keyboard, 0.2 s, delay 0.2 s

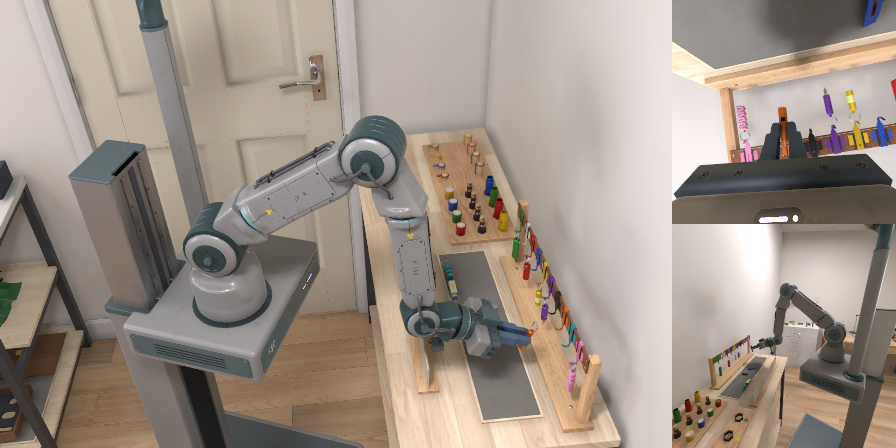R 289 1092 984, 91 42 6, -2 -9 100, 11. Base. Camera 1218, -5 62 78, 100 7 0

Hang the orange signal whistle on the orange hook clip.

> x11
